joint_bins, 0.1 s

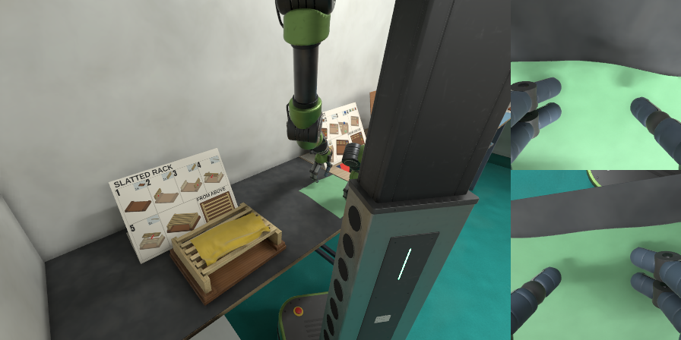R joints -40 -15 85 -39 -82 -67, 302 -125 45, 1 0 -100, -46 89 0, 57, tips 0 -38 146, 12 36 147, -12 37 147. L joints -28 12 56 36 -38 122, 480 -33 44, 0 0 -100, 46 -89 0, 57, tips 0 38 145, 12 -37 147, -12 -36 146. Torso joints 833. Base. Camera -572 418 734, 86 -10 -51, -13 -99 -2

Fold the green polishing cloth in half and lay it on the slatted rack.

129 131 121 129 132 129 116 128 128 128 128 128 128 128 128 128 128 131 119 131 133 123 116 128 128 128 128 128 128 128 128 128 128 128 128 128
